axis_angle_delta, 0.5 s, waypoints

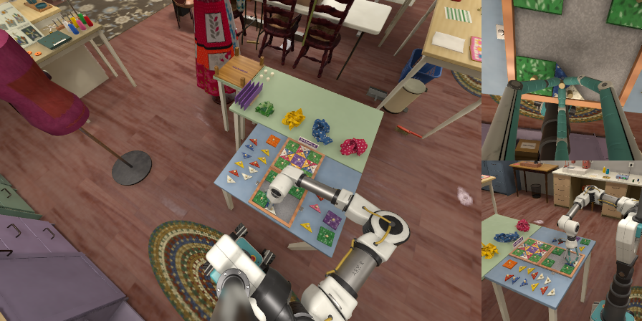R 372 85 38, 0 0 -100, -20 -98 0, 8, tips 0 -10 199, 9 5 199, -9 6 199. Base. Camera 89 40 1034, 33 31 -89, 68 -73 -1

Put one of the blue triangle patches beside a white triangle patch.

position: -0.2 0.0 -0.9; rotation: 0.08 -0.04 -1.00 0.3; gripper: 0.0; thumb: 0.0 0.4 -0.1; index: -0.6 -0.3 -0.2; middle: 0.5 -0.3 -0.2
base: 0.0 0.0 0.0
